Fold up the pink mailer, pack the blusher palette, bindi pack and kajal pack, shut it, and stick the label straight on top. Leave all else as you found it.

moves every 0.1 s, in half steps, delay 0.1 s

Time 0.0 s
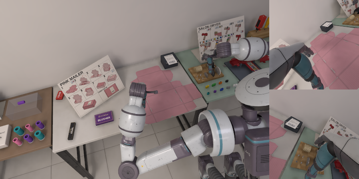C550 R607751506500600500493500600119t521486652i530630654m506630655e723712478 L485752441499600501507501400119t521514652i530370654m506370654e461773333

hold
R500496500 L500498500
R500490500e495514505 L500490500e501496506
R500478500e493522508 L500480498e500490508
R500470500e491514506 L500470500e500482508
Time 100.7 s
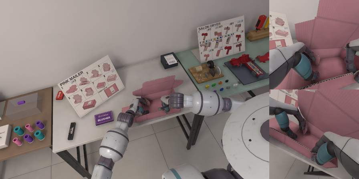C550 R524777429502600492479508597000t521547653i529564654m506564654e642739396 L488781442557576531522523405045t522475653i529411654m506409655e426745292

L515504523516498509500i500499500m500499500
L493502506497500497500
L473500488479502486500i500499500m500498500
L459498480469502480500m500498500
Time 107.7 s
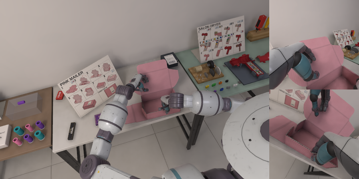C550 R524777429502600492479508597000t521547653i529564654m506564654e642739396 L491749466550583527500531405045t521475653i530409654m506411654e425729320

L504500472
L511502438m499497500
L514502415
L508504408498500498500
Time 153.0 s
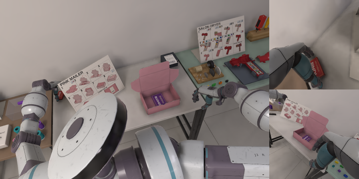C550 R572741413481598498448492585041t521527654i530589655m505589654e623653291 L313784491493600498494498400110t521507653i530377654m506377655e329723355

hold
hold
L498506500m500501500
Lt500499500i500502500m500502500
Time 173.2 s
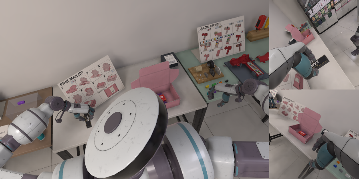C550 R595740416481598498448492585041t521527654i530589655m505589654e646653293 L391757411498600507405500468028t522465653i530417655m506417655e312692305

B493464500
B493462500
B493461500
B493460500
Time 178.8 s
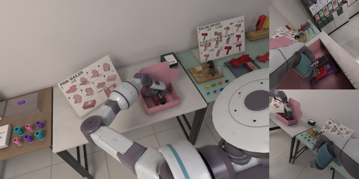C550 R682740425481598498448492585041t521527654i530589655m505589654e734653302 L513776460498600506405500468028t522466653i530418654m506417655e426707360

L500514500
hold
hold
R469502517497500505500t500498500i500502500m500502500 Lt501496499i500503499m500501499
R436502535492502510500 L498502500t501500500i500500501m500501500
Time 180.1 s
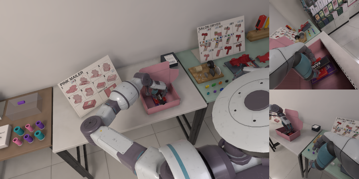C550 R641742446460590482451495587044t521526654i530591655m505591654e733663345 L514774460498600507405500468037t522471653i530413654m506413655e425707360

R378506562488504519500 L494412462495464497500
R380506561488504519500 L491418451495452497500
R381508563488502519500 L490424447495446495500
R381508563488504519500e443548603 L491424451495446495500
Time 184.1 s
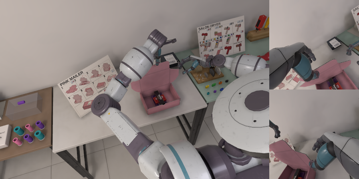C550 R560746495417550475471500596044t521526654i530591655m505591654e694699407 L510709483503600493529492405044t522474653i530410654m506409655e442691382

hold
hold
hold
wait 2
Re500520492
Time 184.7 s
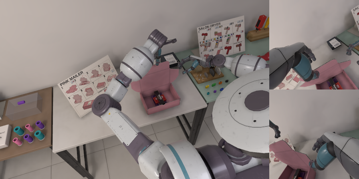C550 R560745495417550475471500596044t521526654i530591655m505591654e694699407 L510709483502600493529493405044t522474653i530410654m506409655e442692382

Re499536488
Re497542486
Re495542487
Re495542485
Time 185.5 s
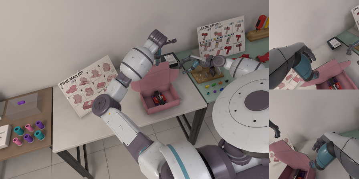C550 R560746495417550474471500596044t521526654i530591655m505591654e692714402 L510709483502600493529492405044t522474653i530410654m506409655e442692382

Re484554481
Re480554482
Re477556480
Re473558481
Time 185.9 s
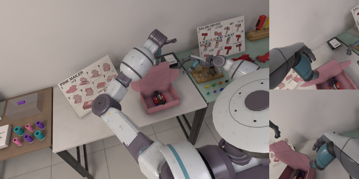C550 R560745495417550475471500596044t521526654i530591655m505591654e689725398 L510708483502600493529493405044t522474653i530410654m506409655e442692382

Re471556482
R500500500
hold
hold
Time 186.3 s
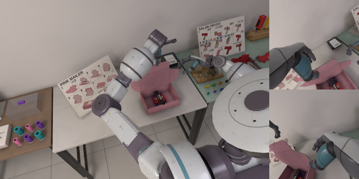C550 R560746495417550474471501596044t521526654i530591655m505591654e684735395 L510709483502600493529493405044t522474653i530410654m506409655e442692382

hold
hold
L502516498t500499500i500501500m500502499
L503532497t500496500i500504500m500505499
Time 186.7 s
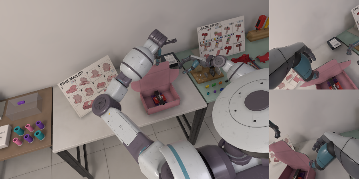C550 R560745495417550474471500596044t521526654i530591655m505591654e684735395 L510709483502600493529493405044t522474653i530410654m506409655e442692382

L505542497m500505500
L505540497t500496500i500504500m500504500
L505540495t500497500i500504500m500504500
L505540495i500504500m500504500
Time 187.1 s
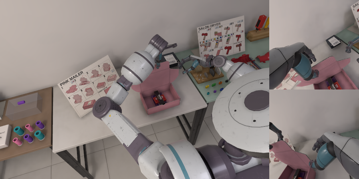C550 R560745495417550474471500596044t521526654i530591655m505591654e684735395 L511717482502600493529493405035t522470653i530414654m506415654e442696381

L505540497t500497500i500504500m500504500
L503534497i500504500m500504500
L502522498t499497500i500504500m500504500
L500508500500500498500t499497500i500504500m500504500
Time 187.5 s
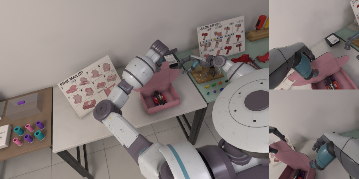C550 R560745495417550474471500596044t521526654i530591655m505591654e684735395 L512724481502600493529492405028t522467653i530419654m506420654e442701380

Lt500497500i500504500m500504500
Lt500497500i500504500m500504500
Lt500497500i500505500m500504500
Lt500496500i500505500m500504500
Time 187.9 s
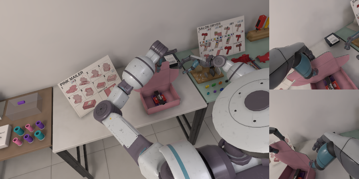C550 R560745495417550474471500596044t521526654i530591655m505591654e684735395 L512725481503600493529492405018t521464653i530425655m506425654e442701379

Lt500496500i500505500m500504500
R498500498 Lt500496500i500505500m500504500
R485498489 Lt500496500i500505500m499504500
R471496480 Lt500496500i500505500m499504500
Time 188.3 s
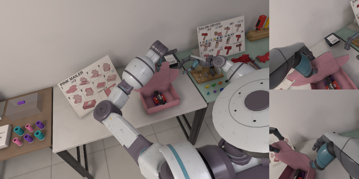C550 R560745494417550475471500596044t521526654i530591655m505591654e684735395 L512725481503600493529492405008t522459653i530431655m506430654e442701379

R466496475502500502500 Lt500496500i500504500m500505500
R469496478 Lt500496500
R483500487 L500504500t499500500m501500500
L502510500t501489496i500508496m500503498
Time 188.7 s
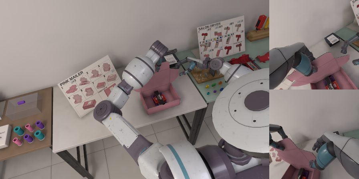C550 R553745490417550475471499596044t521526654i530591655m505591654e683736395 L512725481503600493529492405001t522456653i530435655m506435655e442701379

R500500500 L502516500t502477491i499516493m500507496
L500516498t504469487i499520491m500510495
L500514498
Li500520491
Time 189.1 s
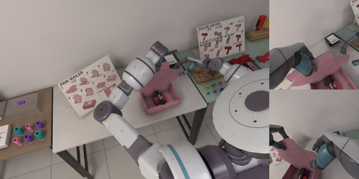C550 R553744489417550475471499596044t521526654i530591655m505591654e683736395 L512726481503600493529493405000t521454652i528437654m505436653e442702379

L498514500
hold
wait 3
R499498504
hold
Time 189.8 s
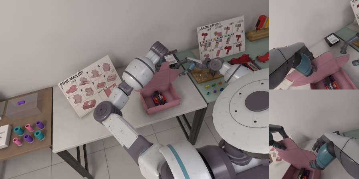C550 R553745489417550475471499596044t521526654i530591655m505591654e683736395 L512726481503600493529493405000t521454652i530437654m505436653e442702379

hold
hold
L500518500
L500522500
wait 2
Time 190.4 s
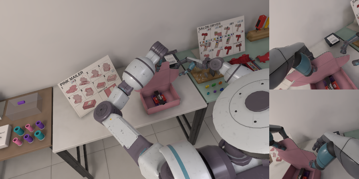C550 R553744489417550475471499596044t521526654i530591655m505591654e682736395 L512726481503600493529493405000t521454652i530437654m505436653e442702379

hold
hold
R504500479
R508498451
R506498435500502500500
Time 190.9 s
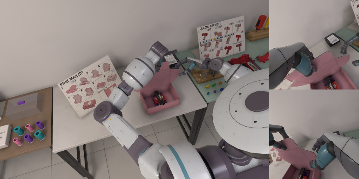C550 R553744488417550475471499596044t521526654i530591655m505591654e684736394 L512726481503600493529493405000t521454652i530437654m505436653e442702379

R496498433500502500500
R480500437504510501500
R467502442509518502500i501497500e503536456
R456504448513524503500i501495500e469580443
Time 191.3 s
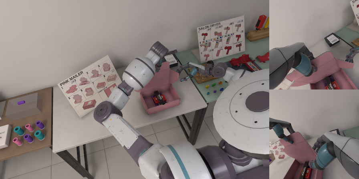C550 R552744474416550479475498597046t521526654i529594655m505591654e691735387 L512726481503600493529493405000t521454652i530437654m505436653e442702379

R452504459513528503500e441608435
R448506470515530503500i500495499
R444504479517530502500i500496499
R442506488516532500500
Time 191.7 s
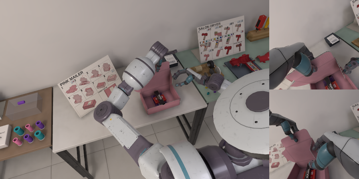C550 R544744466413550501494488599044t521526654i530590655m505591654e681755374 L512726481503600493529493405000t521454652i530437654m505436653e442702379

R444506496514532499500i500499500
R444508506512530499500e370578447
R444506516512524497500i500501500e379558461
R450506523508516498500i500502500e405534486
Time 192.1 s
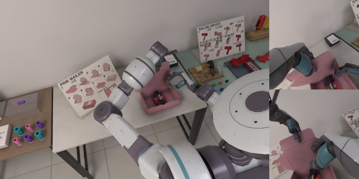C550 R533745465416548525516477596043t521525654i530587654m505591654e655776360 L512726481503600493529493405000t521454652i530437654m505436653e442702379

R457506526e436516506
R474506520i500503501e468504511
Re487502505
hold
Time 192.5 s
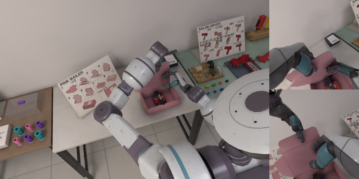C550 R525746469418548533522474594043t521526654i530589654m505590654e641780360 L512726481503600493529493405000t521454652i530437654m505436653e442702379

R500504502
R520502489m501502501
R545502472500496498500
R562500464502488491500
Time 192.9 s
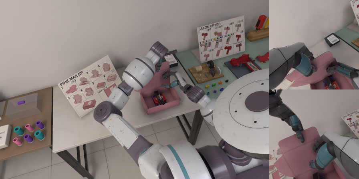C550 R525746468419548533523474594044t521526654i530591655m506589654e642780358 L512726481503600494529493405000t521454652i530437654m505436653e442702379

R568498465505480485500
R567496471505474478500m499500500
R564498474505470476500
R560496477505470476500e648382551
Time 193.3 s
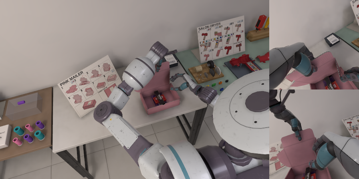C550 R539745459420555525508469595045t521526654i530590655m506591655e666771359 L512726481503600494529493405000t521454652i530437654m505436653e442703379

R561496478505470476500e640368551
R565486480502470473500e628354552
R570478485499470469500e614344551
R582458498496474464500e591352543
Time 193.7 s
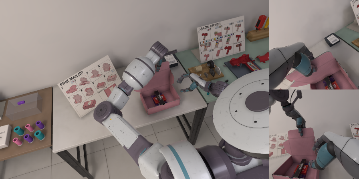C550 R553744453428568512483466592045t521526654i530590655m505591655e695746369 L512726481503600493529493405000t521454652i530437654m505436653e442702379

R589442505493476459500e573356541
R579438507491480461500e551374538
R561450509491486469500
R537472508494492481500
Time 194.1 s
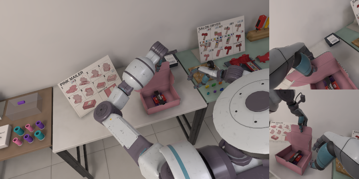C550 R571734452448585499460476589045t521526654i530590655m505591655e710717377 L512726481503600493529493405000t521454652i530437654m505436653e442702379

hold
hold
R499500504
hold
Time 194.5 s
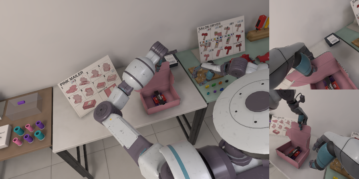C550 R576731453455589495456482588045t521526654i530590655m505591655e712711379 L512726481503600493529493405000t521454652i530437654m505436653e442702379

hold
hold
R499504504
hold
hold
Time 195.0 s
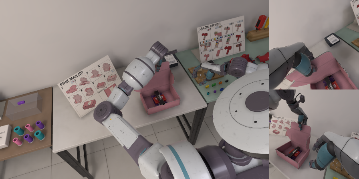C550 R576731453455589495456482588045t521526654i530590655m505591655e712711380 L512726481503600493529493405000t521454652i530437654m505436653e442702379

hold
Rt500502500i500498500m500499500 L500514498t502483494i499511495m501505498
Rt500506499i500496499m500498499 L500508498496500501500t500498500i500501500m500501500
Rt500502500i500498500m500498500 L498500498t500501500i500499500m500499500
L498494498
L498494498t500500499i500499499m500499499
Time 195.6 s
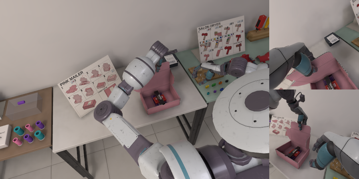C550 R576731453455589495456482588039t521529653i530587654m505589654e712711380 L512726481503600492529492405000t521456653i530436655m505435654e442702379

Rt500499500 Lt500500499m500499499
Lt500503500i500496500m500496500
L500498500t500509500i500487500m500489500
L500470502t500511500i500485500m500486501
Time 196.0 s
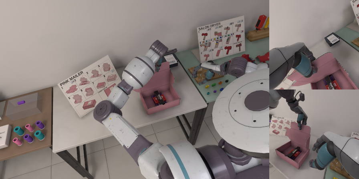C550 R576730453455589495456482588040t521528654i530588655m505589655e712711380 L511725481503600492529492405002t521457652i530434654m505434653e442701379

L495438503500500498500t500512500i500486500m501486501
L476424493504500491500t500511501i500489501m501488501e477468491
L452436476508500482500t500510501i500490501m500490501e448488458
L417468449516500470500t500506500m500493500e412530405
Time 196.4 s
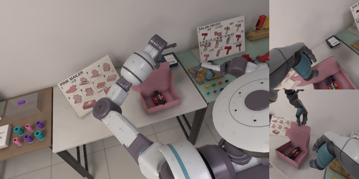C550 R576731454455589495456482588040t521528653i530588655m505589655e712711380 L510714481505600493529492405035t521471653i530416654m506416654e440697380

R491498498500500498500 L390502428524500458500t500502500e388564355
R467488499500502492500 L372522420527500453500t500499500e384576317
R436474500499504484500 L369524418526500451500e399564301
R415464502497504476500 L382528430524500452500e421548308
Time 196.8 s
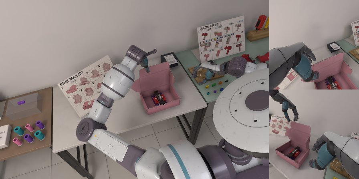C550 R574730453456590495456483588040t521527653i530588655m505589655e709713382 L490710468530595508527500404046t521476653i530410655m506409654e420706353

R405460505498504472500 L395540441521500454500t500499500
R398456504497506470500 L406554455517500455500
R390448504497506470500 L410576473512500452500
R382446503497506468500 L413602488508500451500
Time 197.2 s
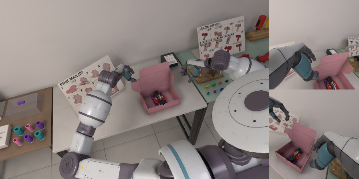C550 R556722454472596495457493590040t521527653i530588655m505589655e683721405 L469716456558578522528506404045t521475653i530410655m506409654e407714317

R374446505499506466500 L424622507506500452500
R374448511499506466500e317422598 L442622523505498456500
R389462524498506472500e359402574 L481594537502498471500
R411474542500508482500e394418548 L515552542
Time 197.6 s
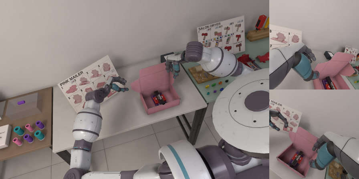C550 R531711455494600493461505592040t521527653i530588655m505589655e645712429 L455738456580554525529501404045t521475653i530410655m506409654e411727305

R435488557500508492500e422454525 L522520528
R447500567500506498500
R448504571502506502500 L502500500
R446504569502506502500 L500500498500500500500
